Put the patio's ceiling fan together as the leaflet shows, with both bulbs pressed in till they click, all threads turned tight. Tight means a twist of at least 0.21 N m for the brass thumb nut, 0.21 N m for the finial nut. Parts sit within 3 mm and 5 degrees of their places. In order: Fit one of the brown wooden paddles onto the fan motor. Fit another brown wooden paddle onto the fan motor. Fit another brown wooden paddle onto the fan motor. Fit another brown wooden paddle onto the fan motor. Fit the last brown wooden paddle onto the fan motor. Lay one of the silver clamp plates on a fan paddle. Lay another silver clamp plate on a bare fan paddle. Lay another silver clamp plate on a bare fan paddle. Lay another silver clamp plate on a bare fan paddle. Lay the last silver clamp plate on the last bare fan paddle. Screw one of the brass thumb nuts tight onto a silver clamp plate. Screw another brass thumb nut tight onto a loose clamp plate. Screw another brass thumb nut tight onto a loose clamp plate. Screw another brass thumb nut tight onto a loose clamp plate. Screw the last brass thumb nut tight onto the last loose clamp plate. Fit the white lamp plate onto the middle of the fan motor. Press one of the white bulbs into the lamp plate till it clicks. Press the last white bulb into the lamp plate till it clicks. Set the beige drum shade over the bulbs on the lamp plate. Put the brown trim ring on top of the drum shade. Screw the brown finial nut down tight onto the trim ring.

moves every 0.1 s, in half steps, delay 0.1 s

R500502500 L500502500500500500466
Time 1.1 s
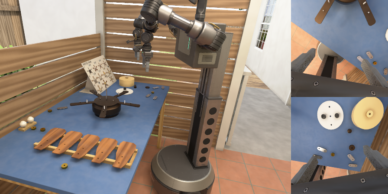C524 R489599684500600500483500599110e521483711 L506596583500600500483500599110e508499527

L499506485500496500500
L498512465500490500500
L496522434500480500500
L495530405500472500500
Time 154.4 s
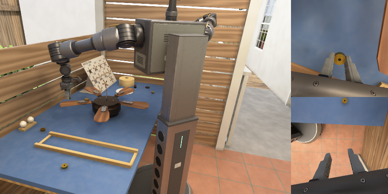C524 R571601653500600500499500600040e627511648 L373653572499600500505500400025e385561518

L576476535500384500500e497472528
L575476533500384500500e498470532
L577478533499384498500e500466542
L574478532499384498500e502468544
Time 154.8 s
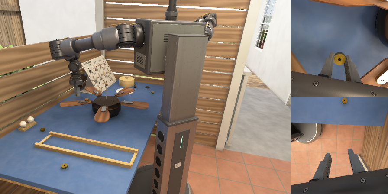C524 R571601653500600500499500600040e627511648 L387648578499600500572501431025e385557522

L574476532499384498500e505472545
L574476532500384500500e507472546
L574478532500384500500e510470554
L572478532500388500500e513468555
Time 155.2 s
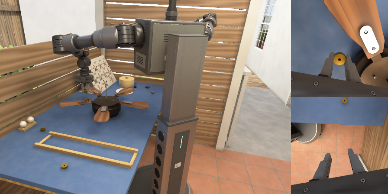C524 R571601653500600500499500600040e627511648 L401644584500600500600500499025e386552531

L557482525499406498500e514482546
L544486519500430500500e510492530
L524494509500460500500
hold
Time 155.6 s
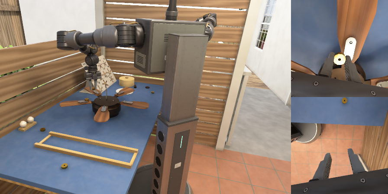C524 R571601653500600500499500600040e627511648 L413640589500600499582501558025e388548540

hold
hold
hold
L516506503
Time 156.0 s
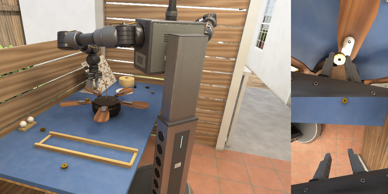C524 R571601653500600500499500600040e627511648 L414639590500600500577500564025e388548540

L531510504
L531518504
L520522504
L509524501
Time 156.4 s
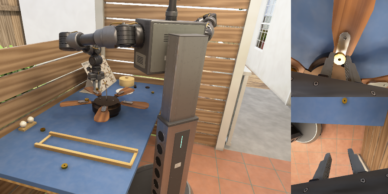C524 R571601653500600500499500600040e627511648 L418641590500600500577501564025e389550543

L504520499
L499516498
L498514501502508499500
L498510501500548500500
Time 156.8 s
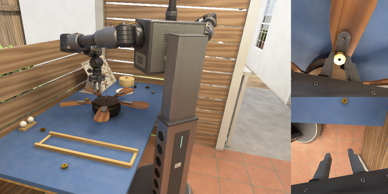C524 R571601653500600500499500600040e627511648 L419645590500600500577500563025e390552543

L497506499500594500500e499488504
L497504499500624500500
L499504498500630500500
L502504499500630500500e501482510
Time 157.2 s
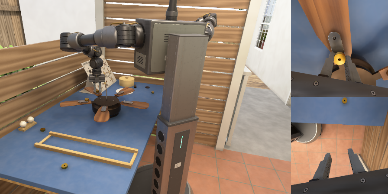C524 R571601653500600500499500600040e627511648 L419645590500600500600500508025e390551544

L502504499500632500500
L503504501500630500500
L503504503500632500500e502480512
L501504504500632500500
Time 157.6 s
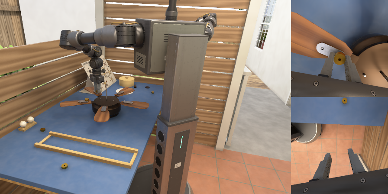C524 R571601653500600500499500600040e627511648 L419645590500600500571500430025e390548545

L501504502500632500500
L500504500500632500500
L500504500500632500500e504480511
L501504497500634500500
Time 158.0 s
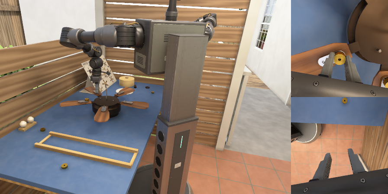C524 R571601653500600500499500600040e627511648 L419645591500600500493500400025e391545547

L501504497500632500500
L502504499500632500500e505478513
L502504499500632500500
L502504499500632500500e502488506
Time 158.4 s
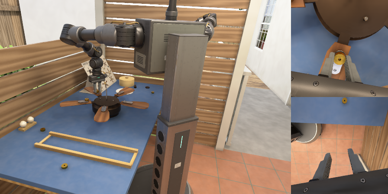C524 R571601653500600500499500600040e627511648 L419645591500600500419500441025e391541549

L502504499500632500500
L502504499500630500500e500498500
L502502499500632500500e499504498
L501502497500632500500
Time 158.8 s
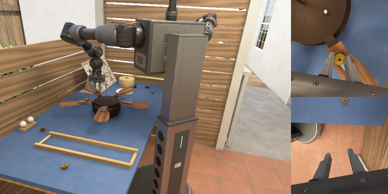C524 R571601653500600500499500600040e627511648 L419646591500600500403500524025e392539551

L501502497500632500500e500500500
L501502497500632500500e500500500
L501502497500632500500
L499502498500632500500
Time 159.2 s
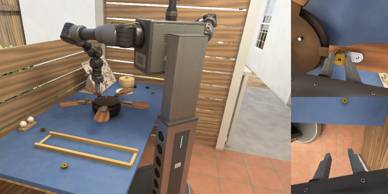C524 R571601653500600500499500600040e627511648 L419646591500600500456500590025e392539550

L499502498500622500500
L499502498500584500500
L500502500500540500500
hold
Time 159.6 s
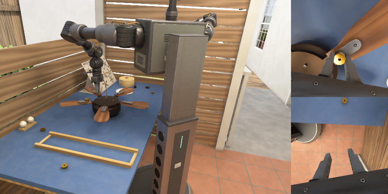C524 R571601653500600500499500600040e627511648 L419646590500600500522500598025e392537552

hold
hold
L500502500500452500512
L500502500500404500500
L500502500500372500500e494514487
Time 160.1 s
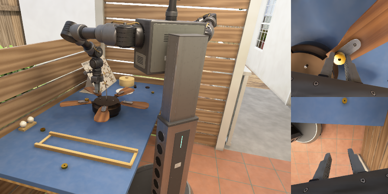C524 R571601653500600500499500600040e627511648 L419646591500600500516500599025e392537552

L499502498500370500500
L499502498500370500500
L500502500500368500500
L500502500500368500500
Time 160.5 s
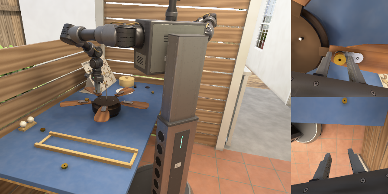C524 R571601653500600500499500600040e627511648 L419646590500600500429500570037e391542548

L500504500500368500500e497514491
L500502500500368500500
L500502500500368500500
L500502500500368500500
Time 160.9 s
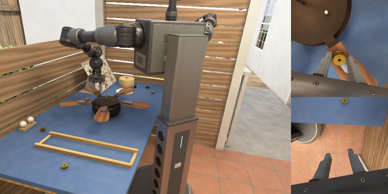C524 R571601653500600500499500600040e627511648 L419646590500600500400500501037e391544547

L500502500500368500500
L500502500500370500500
L502502499498368501500e501514496
L500502500498368501500
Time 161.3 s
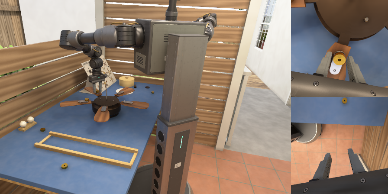C524 R571601653500600500499500600040e627511648 L419646590500600500434500425037e390549545

L500502500500368500500
L500504500500368500500e500514494
L500502500500368500500
L500502500500370500500
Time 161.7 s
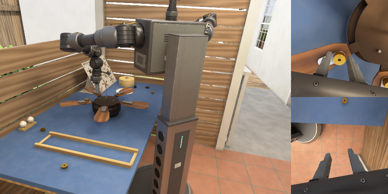C524 R571601653500600500499500600040e627511648 L419646590500600500515500401037e390552544

L499502498500368500500e500500500
L500504500500368500500
L500500500500370500500e501498504
L502502499500368500500e501496504
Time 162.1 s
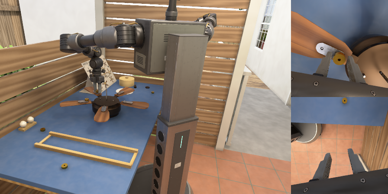C524 R571601653500600500499500600040e627511648 L419646591500600500585500447037e390553543

L500502500500370500500e499490503
L500502500500370500500
L500502500500384500479
L500502500500464500500
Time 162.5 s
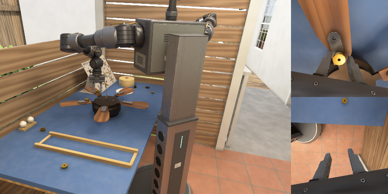C524 R571601653500600500499500600040e627511648 L419646590500600500595500530037e390552544

L499502498500556500500
L500502500500618500500e498478507
L500502500500634500500
L500502500500636500500
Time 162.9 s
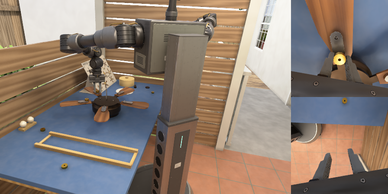C524 R571601653500600500499500600040e627511648 L419646590500600500600500507026e390551544

L502502499500634500500
L502502499500634500500e501480510
L502502499500634500500
L502502499500636500500
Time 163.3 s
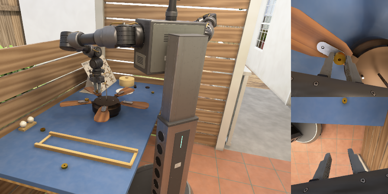C524 R571601653500600500499500600040e627511648 L419646590500600500576500435026e390549545

L502502499500634500500
L502502499500636500500e502476512
L502502499500636500500
L502502499500634500500
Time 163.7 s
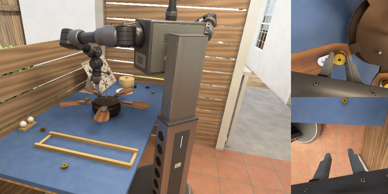C524 R571601653500600500499500600040e627511648 L419646591500600500496500400026e390545547

L502502499500634500500
L502502499500636500500e504476511
L502502499500636500500
L501502497500636500500
